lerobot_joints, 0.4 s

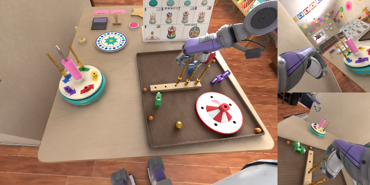R joints 108 94 -85 121 111 -45 -39, 414 -288 877, 6 8 -100, 57 81 10, 0, tips 17 35 106, 19 53 108, 7 44 64, -10 41 57. L joints 96 94 -80 108 149 -16 -67, 518 362 909, 43 -24 -87, -76 42 -50, 10, tips 15 -34 125, 21 -60 126, 4 -59 125, -12 -60 122. Torso joints 342. Base. Head -18 59. Camera 174 -21 1206, 48 -16 -86, -31 -95 0
{"right_j1.pos": 107.7, "right_j2.pos": 93.5, "right_j3.pos": -85.0, "right_j4.pos": 121.4, "right_j5.pos": 111.0, "right_j6.pos": -44.9, "right_j7.pos": -38.8, "right_grip.pos": 0, "right_thumb_x.pos": 17.5, "right_thumb_y.pos": 34.8, "right_thumb_z.pos": 106.2, "right_index_x.pos": 19.3, "right_index_y.pos": 53.2, "right_index_z.pos": 107.8, "right_middle_x.pos": 6.7, "right_middle_y.pos": 43.8, "right_middle_z.pos": 64.5, "right_ring_x.pos": -9.8, "right_ring_y.pos": 41.4, "right_ring_z.pos": 57.2, "left_j1.pos": 95.6, "left_j2.pos": 94.4, "left_j3.pos": -79.9, "left_j4.pos": 107.8, "left_j5.pos": 148.9, "left_j6.pos": -15.9, "left_j7.pos": -67.4, "left_grip.pos": 11, "left_thumb_x.pos": 14.7, "left_thumb_y.pos": -34.2, "left_thumb_z.pos": 124.5, "left_index_x.pos": 21.0, "left_index_y.pos": -59.5, "left_index_z.pos": 125.7, "left_middle_x.pos": 4.1, "left_middle_y.pos": -59.3, "left_middle_z.pos": 125.0, "left_ring_x.pos": -12.4, "left_ring_y.pos": -60.3, "left_ring_z.pos": 121.7, "t1.pos": 342.4, "forward.pos": 0.0, "left.pos": 0.0, "turn_left.pos": 0.0, "pan.pos": -18.2, "tilt.pos": 59.3}

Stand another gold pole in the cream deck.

{"right_j1.pos": 108.0, "right_j2.pos": 93.5, "right_j3.pos": -84.4, "right_j4.pos": 121.5, "right_j5.pos": 111.1, "right_j6.pos": -45.6, "right_j7.pos": -38.2, "right_grip.pos": 0, "right_thumb_x.pos": 18.3, "right_thumb_y.pos": 38.8, "right_thumb_z.pos": 104.0, "right_index_x.pos": 19.6, "right_index_y.pos": 50.0, "right_index_z.pos": 106.0, "right_middle_x.pos": 6.7, "right_middle_y.pos": 44.8, "right_middle_z.pos": 63.8, "right_ring_x.pos": -9.7, "right_ring_y.pos": 41.5, "right_ring_z.pos": 57.1, "left_j1.pos": 95.6, "left_j2.pos": 94.4, "left_j3.pos": -79.8, "left_j4.pos": 107.8, "left_j5.pos": 148.9, "left_j6.pos": -15.9, "left_j7.pos": -67.3, "left_grip.pos": 11, "left_thumb_x.pos": 14.6, "left_thumb_y.pos": -33.9, "left_thumb_z.pos": 124.3, "left_index_x.pos": 21.0, "left_index_y.pos": -59.7, "left_index_z.pos": 125.7, "left_middle_x.pos": 4.1, "left_middle_y.pos": -59.6, "left_middle_z.pos": 125.0, "left_ring_x.pos": -12.5, "left_ring_y.pos": -60.7, "left_ring_z.pos": 121.8, "t1.pos": 342.4, "forward.pos": -0.1, "left.pos": -0.1, "turn_left.pos": 0.0, "pan.pos": -18.2, "tilt.pos": 59.3}
